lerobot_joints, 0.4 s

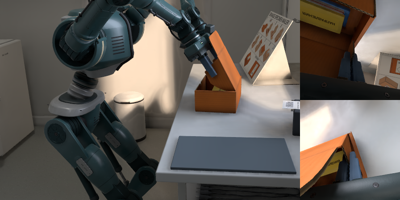R joints 132 27 -127 117 -98 58 96, 491 -108 968, 54 -1 -84, -11 -99 -6, 2. L joints 133 20 -127 114 -96 56 100, 490 77 969, 55 1 -83, -11 99 -6, 2. Torso joints 312. Base. Camera 693 -1413 1296, -30 90 -30, 95 30 -5
{"right_j1.pos": 132.0, "right_j2.pos": 27.0, "right_j3.pos": -126.8, "right_j4.pos": 116.5, "right_j5.pos": -97.8, "right_j6.pos": 58.0, "right_j7.pos": 96.4, "right_grip.pos": 2, "left_j1.pos": 133.2, "left_j2.pos": 20.3, "left_j3.pos": -127.3, "left_j4.pos": 114.2, "left_j5.pos": -95.6, "left_j6.pos": 56.1, "left_j7.pos": 99.7, "left_grip.pos": 2, "t1.pos": 312.3, "forward.pos": 0.0, "left.pos": 0.0, "turn_left.pos": 0.0}

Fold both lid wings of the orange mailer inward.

{"right_j1.pos": 125.7, "right_j2.pos": 27.6, "right_j3.pos": -129.4, "right_j4.pos": 131.1, "right_j5.pos": -133.9, "right_j6.pos": 68.6, "right_j7.pos": 121.4, "right_grip.pos": 0, "left_j1.pos": 129.0, "left_j2.pos": 18.6, "left_j3.pos": -130.8, "left_j4.pos": 128.5, "left_j5.pos": -129.0, "left_j6.pos": 65.5, "left_j7.pos": 126.7, "left_grip.pos": 0, "t1.pos": 311.9, "forward.pos": 0.0, "left.pos": 0.0, "turn_left.pos": 0.0}
